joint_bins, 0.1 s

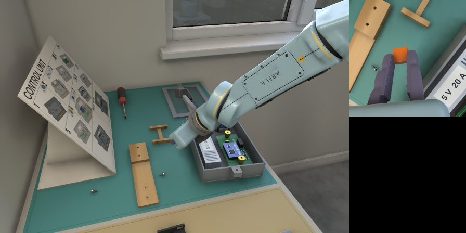R joints 26 49 -16 93 111 0 87, 590 -432 76, 41 -51 -76, -78 -63 0, 18. Torso joints 515. Base. Camera 738 65 495, -22 -80 -57, -97 26 1

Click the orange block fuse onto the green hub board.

148 126 156 128 129 116 113 1 128 128 128 128
